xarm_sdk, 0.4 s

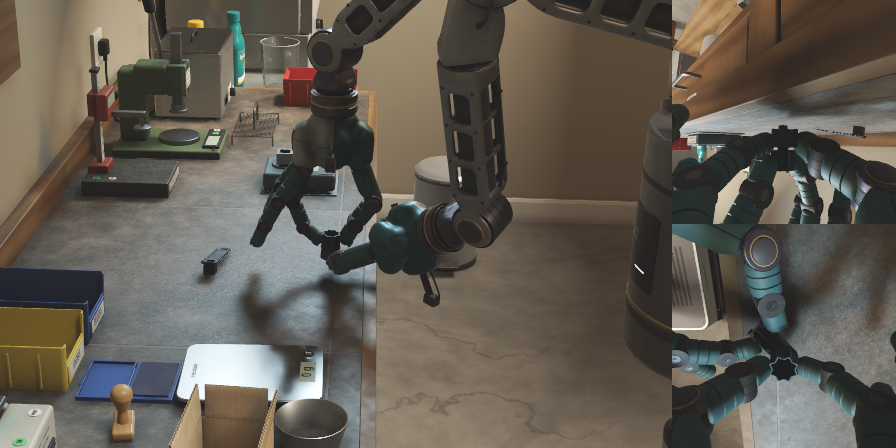R 715 -111 79, 0 0 -100, 100 0 0, 26, tips 0 -29 231, 37 134 228, 0 26 234, -37 125 232. L 679 -72 45, 62 -60 -51, 70 71 1, 20, tips 0 26 231, 37 -123 233, 0 -23 234, -37 -124 232. Camera 656 1803 910, 2 -92 -39, -100 -3 2
right.set_servo_cartesian([714.7, -111.3, 79.0, 179.8, 0.2, 89.8])
right.set_gripper_position(111)
right.move_thumb(0.0, -29.0, 231.1)
right.move_index(36.8, 134.4, 228.2)
right.move_middle(0.0, 25.7, 234.0)
right.move_ring(-36.8, 125.4, 231.6)
left.set_servo_cartesian([679.4, -71.8, 44.5, 178.5, 59.7, 134.0])
left.set_gripper_position(85)
left.move_thumb(0.0, 25.9, 231.2)
left.move_index(36.8, -123.2, 232.7)
left.move_middle(0.0, -22.6, 234.0)
left.move_ring(-36.8, -124.0, 232.5)

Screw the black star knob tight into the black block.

right.set_servo_cartesian([712.2, -108.8, 77.8, 180.0, -0.1, 40.2])
right.set_gripper_position(49)
right.move_thumb(0.0, -20.5, 228.3)
right.move_index(36.9, 128.6, 230.0)
right.move_middle(0.0, 11.4, 229.3)
right.move_ring(-36.9, 124.6, 231.9)
left.set_servo_cartesian([680.4, -71.9, 44.9, 178.4, 59.7, 134.1])
left.set_gripper_position(21)
left.move_thumb(0.0, 13.8, 226.7)
left.move_index(36.9, -123.7, 232.3)
left.move_middle(0.0, -4.1, 227.0)
left.move_ring(-36.9, -123.9, 232.6)
